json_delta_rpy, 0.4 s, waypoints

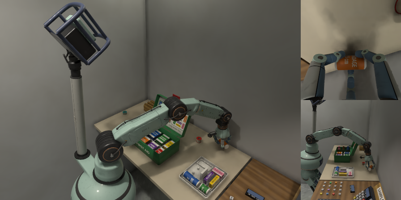R 652 -253 41, 15 -7 -99, 82 56 9, 37, tips 0 -25 145, 21 9 145, -28 16 146. Base. Camera -334 -660 962, 57 64 -51, 74 -67 -1

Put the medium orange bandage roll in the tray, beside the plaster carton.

{"arm": {"position": {"x": -93.1, "y": -2.4, "z": 18.8}, "rotation": {"roll": 1.9, "pitch": 7.1, "yaw": 11.0}, "grip": 0.16, "thumb": {"thumb_x": 0.0, "thumb_y": 1.8, "thumb_z": -0.5}, "index": {"index_x": -5.0, "index_y": 1.0, "index_z": -2.0}, "middle": {"middle_x": 7.7, "middle_y": -4.0, "middle_z": -2.7}}, "base": {"forward": -0.2, "left": 0.1, "turn_left": 0.0}}
